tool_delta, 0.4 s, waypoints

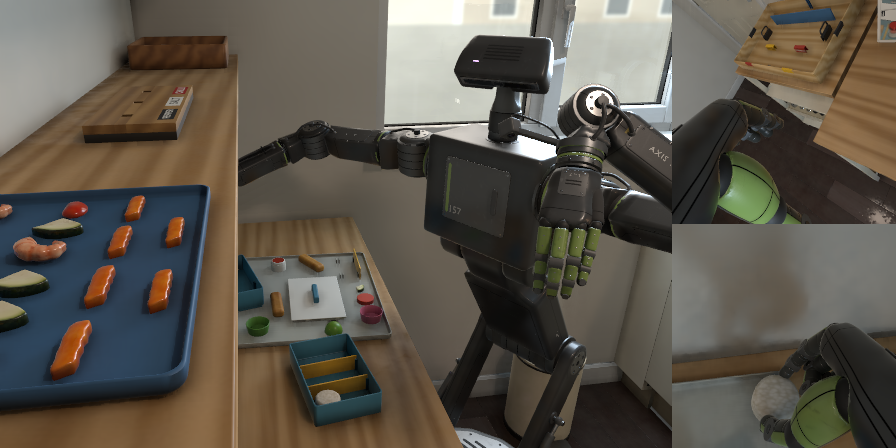R -433 684 1390, -9 94 -34, -90 7 42, 24, tips 15 19 124, 15 73 125, 6 44 68, -10 41 61, -21 40 55. L 295 365 693, 1 100 0, 42 0 91, 96, tips 15 12 123, 21 -106 124, 4 -106 125, -13 -107 122, -28 -104 102. Base. Camera 740, 0 40 92, 100 0 0

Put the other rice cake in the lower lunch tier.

R517492461501500499485t500506499i500495499m500500500r500500500l500500500 L500500500 B500500500
